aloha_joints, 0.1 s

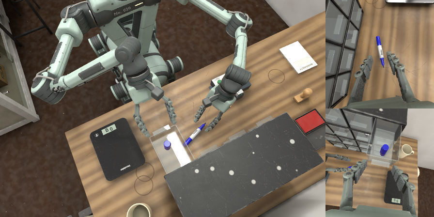R joints 102 30 -64 93 -111 103 55, 649 -115 272, 60 0 -80, 0 -100 0, 76. L joints 80 30 -58 80 -92 87 -24, 664 57 89, 17 -47 -87, -94 -33 0, 44. Torso joints 234. Camera 845 -171 927, -34 13 -93, 45 89 -4
[1.388, 0.527, -1.012, 1.398, -1.603, 1.518, -0.422, 0.38, 1.784, 0.528, -1.112, 1.617, -1.939, 1.805, 0.955, 0.66, 0.234]

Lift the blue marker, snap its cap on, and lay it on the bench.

[1.387, 0.527, -1.012, 1.398, -1.603, 1.517, -0.422, 0.38, 1.794, 0.529, -1.121, 1.609, -1.928, 1.802, 0.955, 0.66, 0.235]
